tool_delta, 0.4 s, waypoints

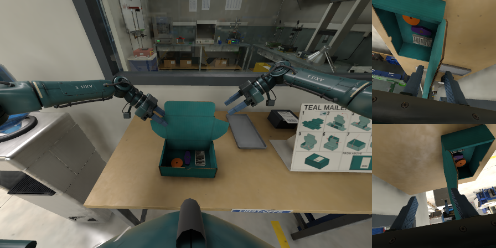R 189 290 461, -71 70 3, -5 0 -100, 65. L -88 332 423, 71 70 -2, 3 0 100, 40. Base. Head 2 40. Camera 526, 0 64 77, 100 0 0

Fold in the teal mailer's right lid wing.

R500500500500500501500 L500500517500501500500 B500500500 E500496
